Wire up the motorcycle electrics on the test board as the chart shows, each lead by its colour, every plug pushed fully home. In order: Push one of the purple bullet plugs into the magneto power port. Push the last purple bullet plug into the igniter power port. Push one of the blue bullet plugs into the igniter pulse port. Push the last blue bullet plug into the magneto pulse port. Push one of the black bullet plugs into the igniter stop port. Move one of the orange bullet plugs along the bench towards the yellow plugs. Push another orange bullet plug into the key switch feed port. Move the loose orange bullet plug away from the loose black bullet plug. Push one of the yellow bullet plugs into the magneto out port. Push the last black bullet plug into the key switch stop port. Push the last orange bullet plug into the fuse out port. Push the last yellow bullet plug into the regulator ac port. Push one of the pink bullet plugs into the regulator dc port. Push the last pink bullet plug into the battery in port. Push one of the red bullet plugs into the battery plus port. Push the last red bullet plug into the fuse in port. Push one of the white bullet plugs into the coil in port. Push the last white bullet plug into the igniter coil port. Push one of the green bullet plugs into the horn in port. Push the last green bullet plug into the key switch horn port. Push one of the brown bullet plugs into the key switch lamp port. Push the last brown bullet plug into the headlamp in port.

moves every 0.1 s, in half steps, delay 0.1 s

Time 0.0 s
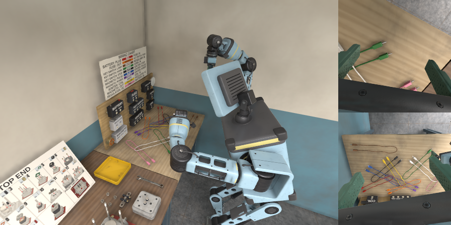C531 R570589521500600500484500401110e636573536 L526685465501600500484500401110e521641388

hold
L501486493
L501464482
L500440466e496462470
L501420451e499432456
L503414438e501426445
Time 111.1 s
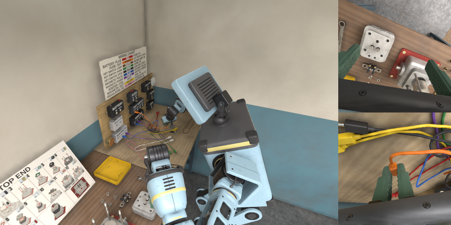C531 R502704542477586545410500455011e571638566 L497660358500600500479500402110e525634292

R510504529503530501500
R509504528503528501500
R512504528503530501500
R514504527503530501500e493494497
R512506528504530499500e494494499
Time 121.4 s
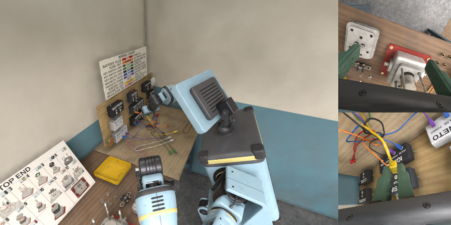C531 R464662507464579549420501439011e549612525 L492660344500600500472500404110e516634276

R419566449500460503500e459536477
R426576454500466503500e458536472
R431584458500472503500
R435588460500474503500
R436588461500476503500
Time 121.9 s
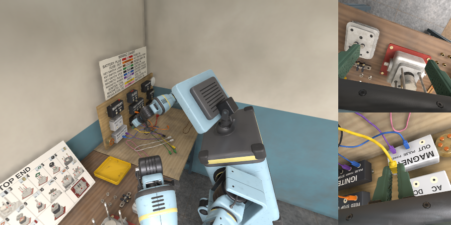C531 R444681494448578535445501417011e537622518 L492660344500600500472500404110e516634276

R440584463500478503500e463550463
R444580465500480503500
R456562474500484503500
R471542482498488501500
R487520493
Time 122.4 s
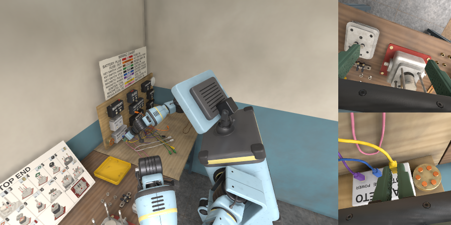C531 R429701485442577524462500408011e527636508 L491660343500600500472500404110e516634276

hold
hold
hold
hold
hold
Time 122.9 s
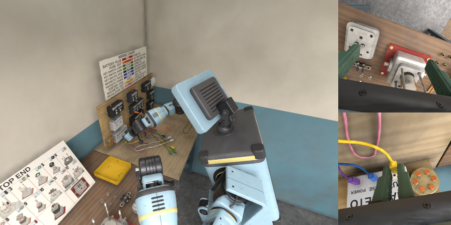C531 R428702484441577523463500407011e526638507 L492660344500600500472500404110e516634276

hold
hold
hold
hold
hold
